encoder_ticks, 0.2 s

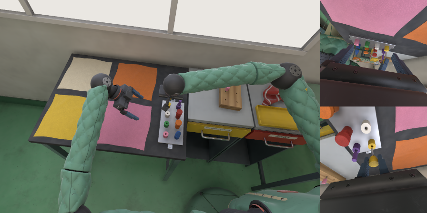R joints 107 -8 -90 85 -93 96 -71, 671 351 954, 32 -11 -94, 31 95 0, 25. L joints 95 81 -83 99 138 -98 -81, 631 516 963, -22 -67 -70, 95 -31 0, 110. Torso joints 451. Base. Camera 196 549 1709, 49 -16 -86, -19 -98 7
3261,1962,1024,3013,995,3140,1244,25,3130,2966,1104,3174,3618,936,1121,110,451,0,0,2048

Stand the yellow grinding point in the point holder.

3257,1960,1021,3013,992,3137,1245,20,3130,2966,1104,3174,3618,936,1122,110,451,0,0,2048
